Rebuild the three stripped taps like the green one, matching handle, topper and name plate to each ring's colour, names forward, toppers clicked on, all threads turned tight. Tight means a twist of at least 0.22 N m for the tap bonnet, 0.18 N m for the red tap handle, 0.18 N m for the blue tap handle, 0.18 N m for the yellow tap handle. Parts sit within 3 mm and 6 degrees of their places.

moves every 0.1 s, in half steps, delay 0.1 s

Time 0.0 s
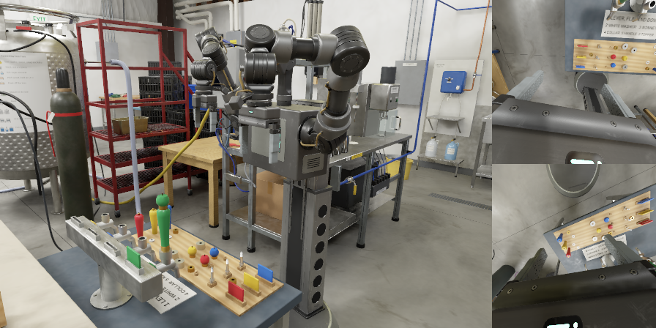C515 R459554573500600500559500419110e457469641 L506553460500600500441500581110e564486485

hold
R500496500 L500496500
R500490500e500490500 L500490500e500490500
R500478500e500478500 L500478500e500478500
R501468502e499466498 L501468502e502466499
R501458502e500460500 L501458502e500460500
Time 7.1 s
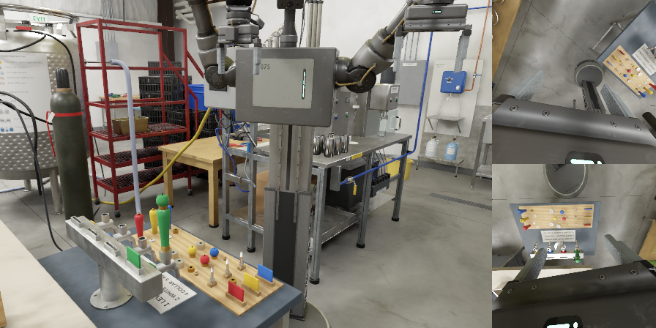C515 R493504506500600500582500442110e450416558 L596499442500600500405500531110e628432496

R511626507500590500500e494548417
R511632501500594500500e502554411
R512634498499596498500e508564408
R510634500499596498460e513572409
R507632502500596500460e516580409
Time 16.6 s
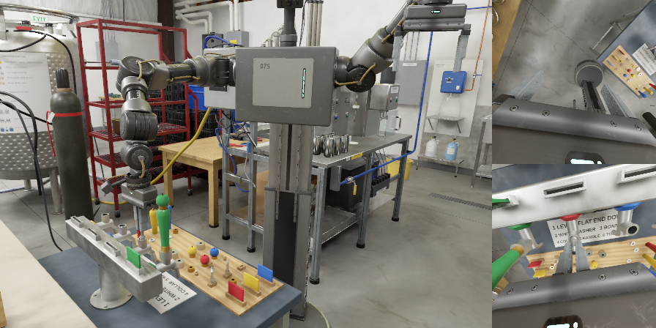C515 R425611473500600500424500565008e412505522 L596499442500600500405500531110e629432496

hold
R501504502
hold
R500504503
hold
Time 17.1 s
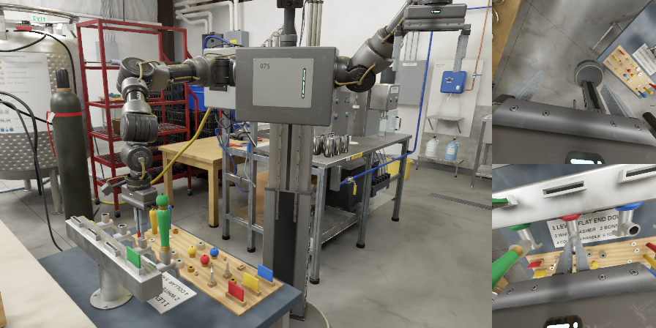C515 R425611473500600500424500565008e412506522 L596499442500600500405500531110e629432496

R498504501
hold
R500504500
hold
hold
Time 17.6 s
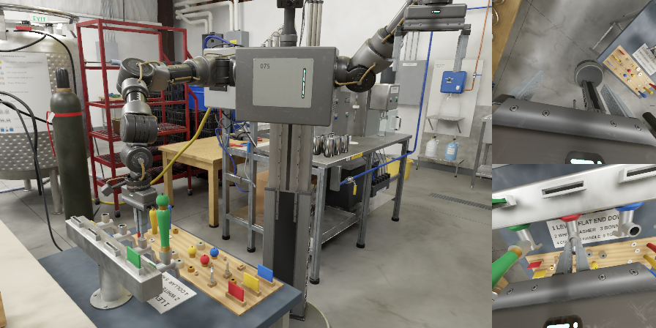C515 R425612473500600500424500565008e412507522 L596499442500600500405500531110e629432496

hold
R500504500500500500510
R500500500
R504484505
R513468513500500500510
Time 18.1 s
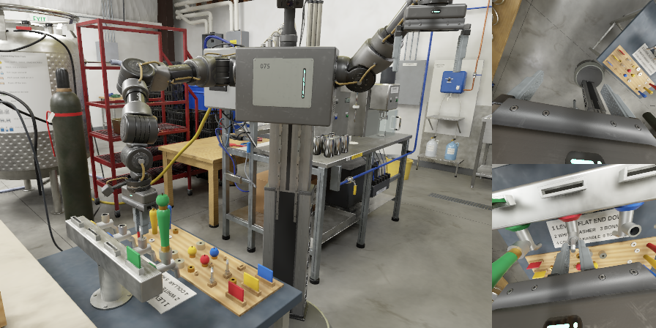C515 R425611473500600500424500565018e412506522 L596499442500600500405500531110e629432496

R538478531
R566502549500502500500
R593530553502504499500
R605550543
R614566526500502500500
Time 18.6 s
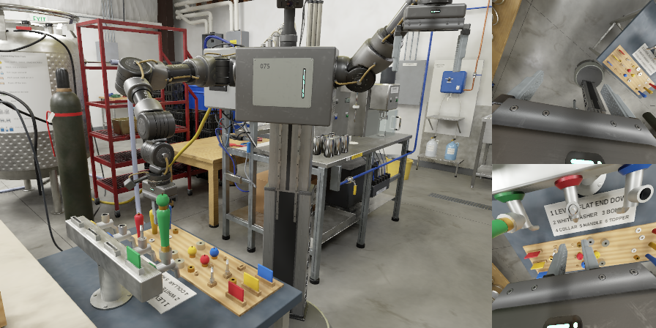C515 R443614484500600500426500567028e412508522 L596499443500600500405500531110e628432496

R613576509500504500500e570560456
R611582494
R601582485500502500500
R584580483500502500500
R560572485
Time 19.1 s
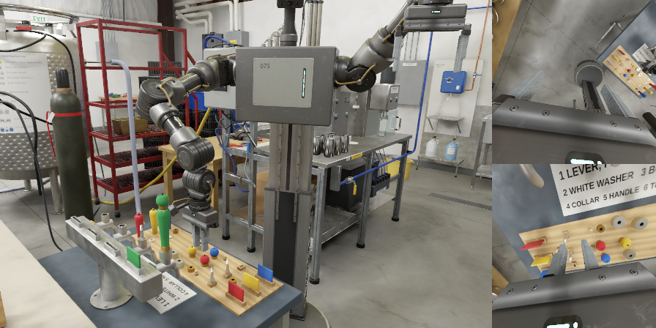C515 R468633483500600501427500568028e428522514 L596499442500600500405500531110e629432496

R532556492
R510536497
R500518500
hold
hold
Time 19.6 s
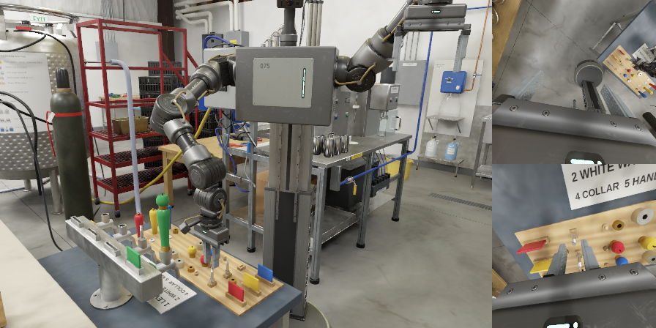C515 R474643481500600501427500569028e439533512 L596499442500600500405500531110e629432496

hold
hold
hold
hold
R500520500
R500538500
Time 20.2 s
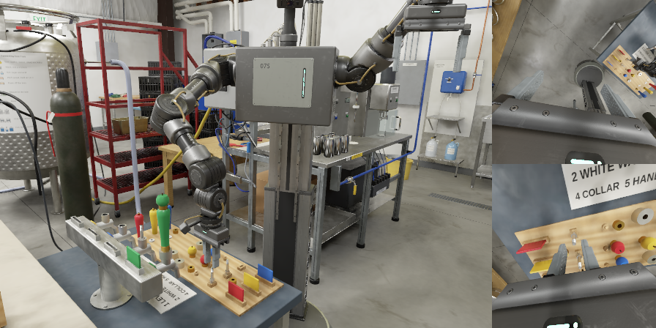C515 R473644481500600500427500569028e440534512 L596499442500600500405500531110e629432496

R501542502
R500530500
R500516500
hold
hold
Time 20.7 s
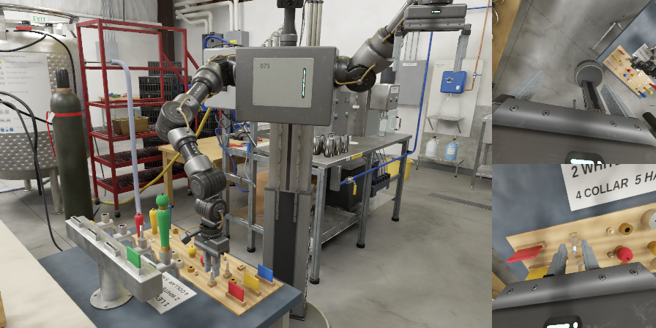C515 R474651481500600501427500569028e443539513 L596499442500600500405500531110e629432496

R500500500500500500472
hold
hold
hold
hold
hold
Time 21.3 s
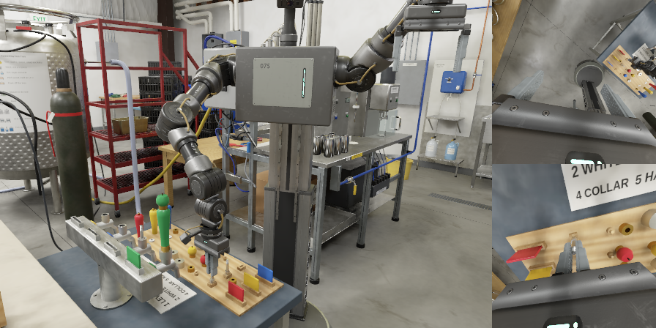C515 R474651481500600501427500569008e443539513 L596499442500600500405500531110e629432496

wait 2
R500474500
R496448501
R475422505e451438494
R452412511e433426503
R425410515500498500500
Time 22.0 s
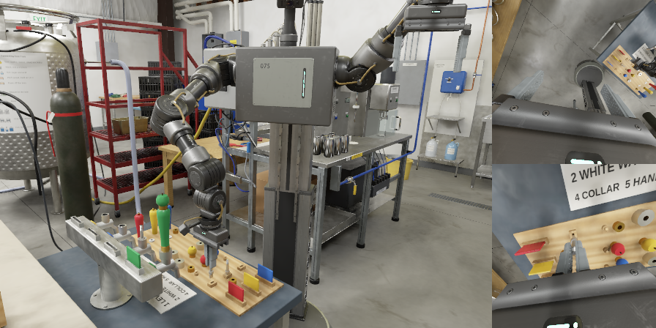C515 R471640482500600500427500569008e433528512 L596499442500600500405500531110e628432496

R406418520
R393424520502498499500
R390430520502498499500
R390434520
R388438521501498502500e432440553
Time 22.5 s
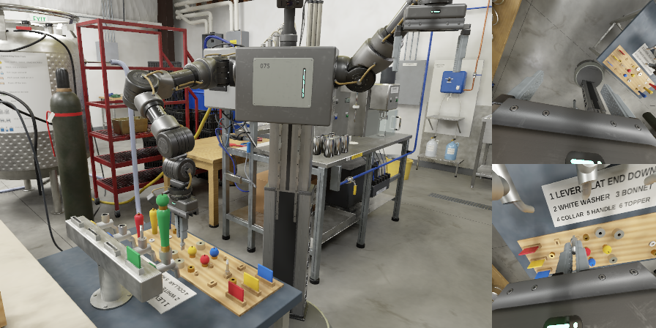C515 R445620487501600500426500567008e410511524 L596499442500600500405500531110e629432496

R383442521501496502500e437444556
R381446519e443452560
R383450518e449458557
R387456517500498500500e459466554
R407472516e470478542
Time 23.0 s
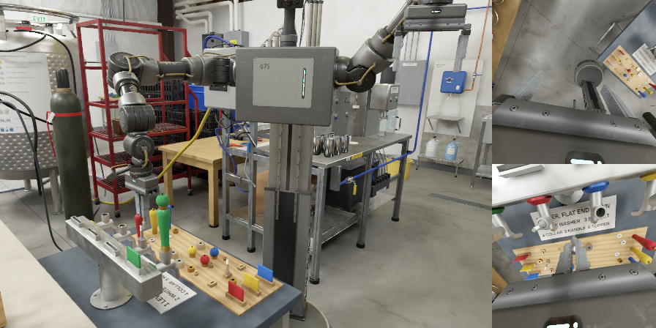C515 R418606491500600500425500566008e398501536 L596499442500600500405500531110e628432496

R432488512e478496531
R463508505e489516514
R483520501e495524504
R497516500e500516500
hold
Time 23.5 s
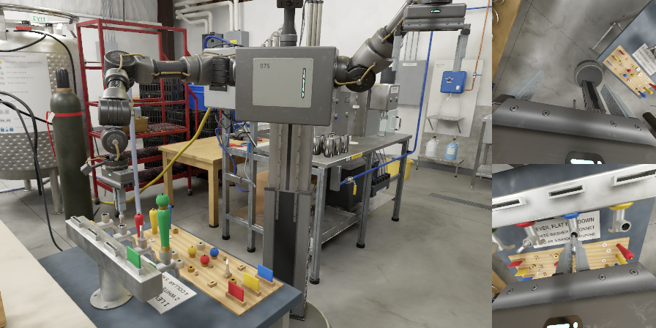C515 R403605493500600501424500565008e393501543 L596499442500600500405500531110e629432496

hold
hold
hold
R500500500
hold
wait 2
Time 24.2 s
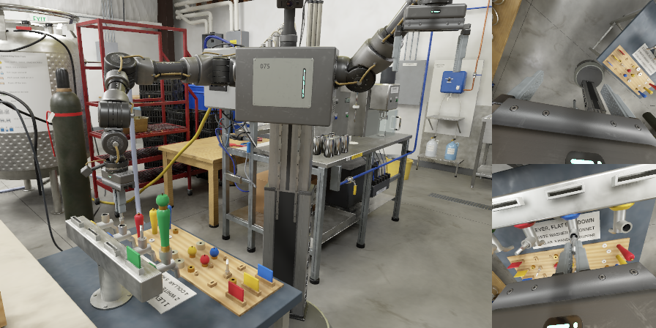C515 R403606493500600500424500565008e393501543 L596499442500600500405500531110e628432496

hold
R500502500
R500506500
R500508500
R500508500
R500510500
R500510500
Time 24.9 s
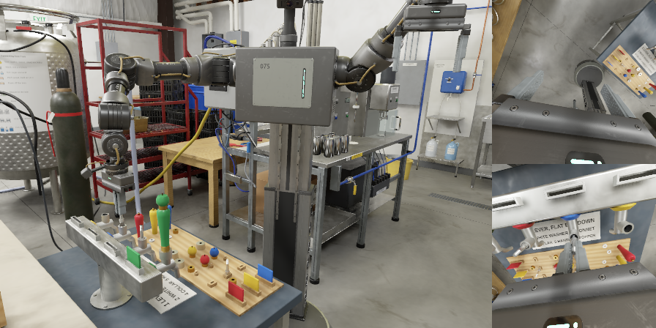C515 R403607493500600501424500565008e394502542 L596499442500600500405500531110e628432496

R500510500
R500510500
R500510500
R500510500
R500510500
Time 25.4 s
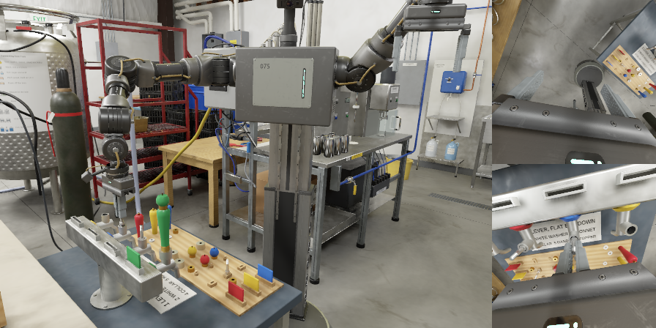C515 R403610493500600500424500565008e394504542 L596499442500600500405500531110e628432496

R500510500
R500508500
R500508500
hold
R500500500
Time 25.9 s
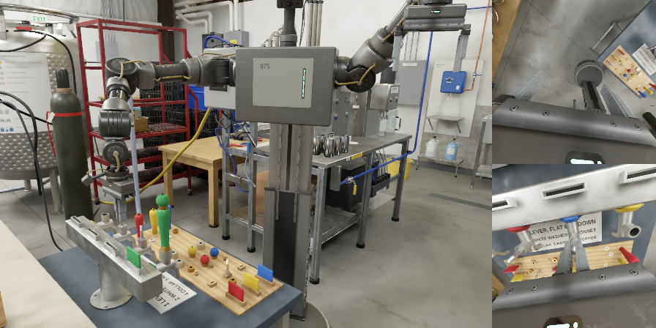C515 R403612493500600501424500565008e395506541 L596499442500600500405500531110e628432496

hold
hold
hold
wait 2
R501500502500500500510
hold
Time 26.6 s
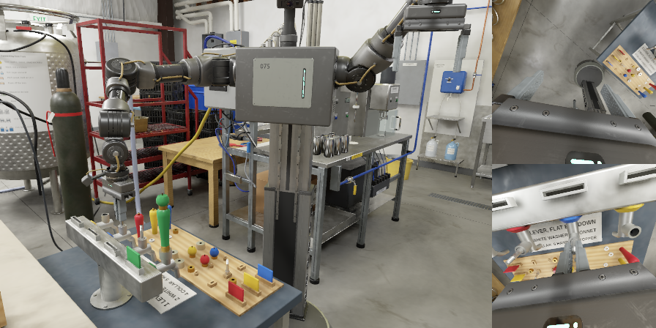C515 R403612493500600500424500565008e395506541 L596499442500600500405500531110e628432496

hold
hold
R500498500
R501484502
R505462503500500500510
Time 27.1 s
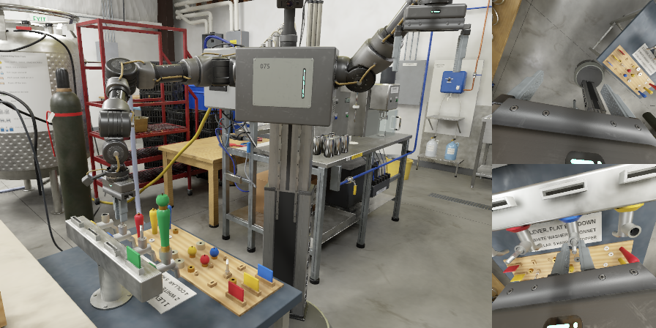C515 R403612493500600501424500565018e394506541 L596499442500600500405500531110e628432496

R524452517
R549458535
R578480545500502500500
R601504544
R613524531500502500500
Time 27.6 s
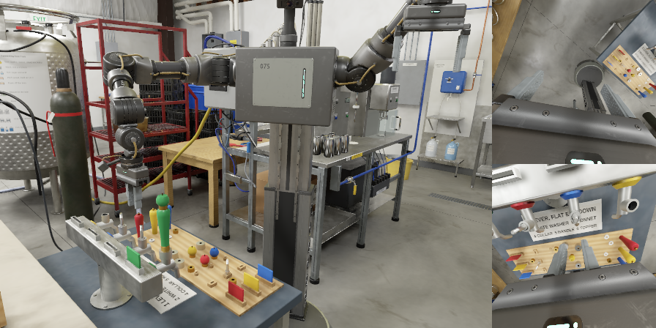C515 R415604500500600500425500566028e392501546 L596499443500600500405500531110e628432496

R619538516502502499500e535532448
R618548502502502499500e549538434
R616552493e561544427
R614554487500502500500e570550427
R611556484e578558431
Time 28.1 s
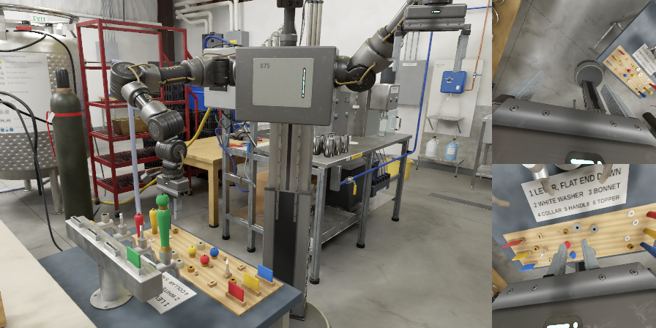C515 R445615502500600501426499567028e402509532 L596499442500600500405500531110e629432496

R609558478e585558436
R608560474500502500500e591558441
R607560472e595556448
R605560471e597558457
R591560475499502498500e588554469
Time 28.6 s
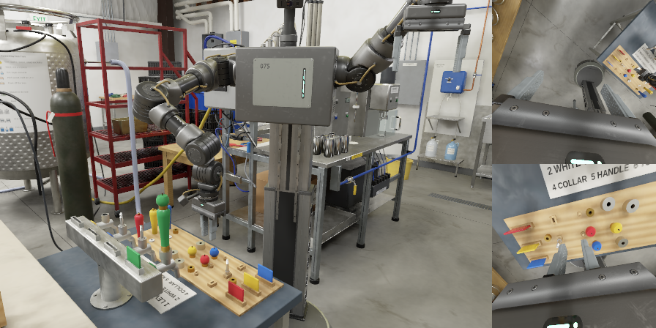C515 R473630497500600501427499568028e424524516 L596499442500600500405500531110e629432496

R567558481
R536548491
R513536497
R500520500
hold
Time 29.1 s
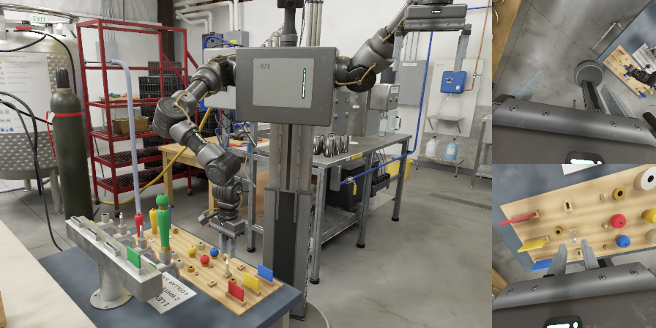C515 R485643493500600501428500569028e440535512 L596499442500600500405500531110e628432496

hold
hold
hold
hold
hold
R499522498
